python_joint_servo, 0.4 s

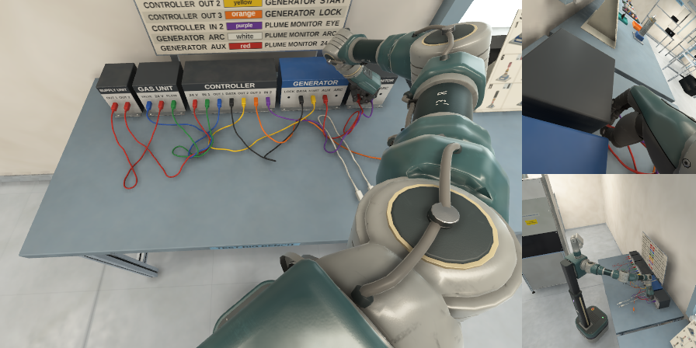R joints 76 69 -108 55 -113 83 -47, 396 -686 859, 1 -11 -99, -72 -69 7, 6, tips 14 34 124, 26 55 127, 7 54 126, -10 43 56, -22 42 51. Torso joints 736. Base. Head -37 60. Camera 104 -47 1440, 39 -30 -87, -61 -79 0
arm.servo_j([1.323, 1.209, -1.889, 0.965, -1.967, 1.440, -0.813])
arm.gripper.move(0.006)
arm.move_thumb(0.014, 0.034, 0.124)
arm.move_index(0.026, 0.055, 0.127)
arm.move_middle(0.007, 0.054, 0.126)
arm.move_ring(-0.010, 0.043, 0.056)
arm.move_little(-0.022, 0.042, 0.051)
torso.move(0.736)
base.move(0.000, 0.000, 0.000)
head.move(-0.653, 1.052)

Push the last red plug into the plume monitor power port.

arm.servo_j([1.367, 1.268, -1.882, 1.071, -1.995, 1.494, -0.784])
arm.gripper.move(0.023)
arm.move_thumb(0.015, 0.027, 0.124)
arm.move_index(0.024, 0.067, 0.126)
arm.move_middle(0.006, 0.067, 0.125)
arm.move_ring(-0.010, 0.042, 0.061)
arm.move_little(-0.021, 0.040, 0.059)
head.move(-0.652, 1.051)
